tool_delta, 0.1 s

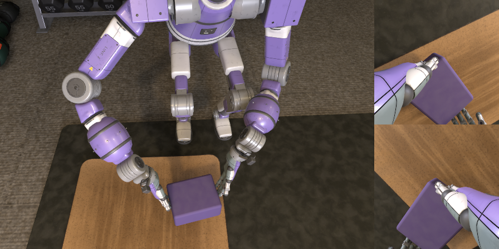R -43 995 559, 92 32 21, -30 95 -12, 30, tips 56 104 74, 27 144 96, 4 154 101, -18 145 96. L 49 988 589, -93 25 -25, -28 -96 6, 30, tips 56 -104 74, 27 -143 97, 4 -154 102, -18 -145 98. Camera 1233, -2 76 65, 100 2 0

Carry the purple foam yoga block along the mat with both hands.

R495520452500502498496t501500500i500499501m500494506r500500501 L501513559498498498497t501500500i500500500m499506506r500501501
